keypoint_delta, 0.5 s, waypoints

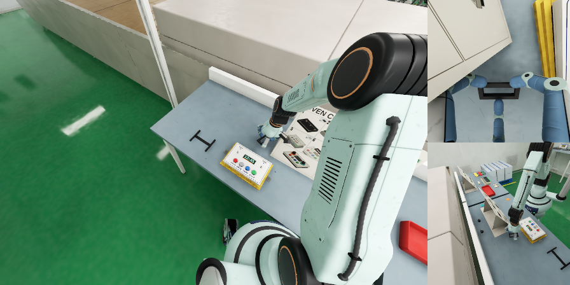R 277 653 404, 0 100 0, -100 0 -4, 45, tips 0 -30 133, 26 14 132, -27 16 133. Base. Camera 1536, 0 86 51, 100 0 0

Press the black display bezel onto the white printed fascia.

R494486503485499497515500502t500502499i497500499m505497497 B500500500
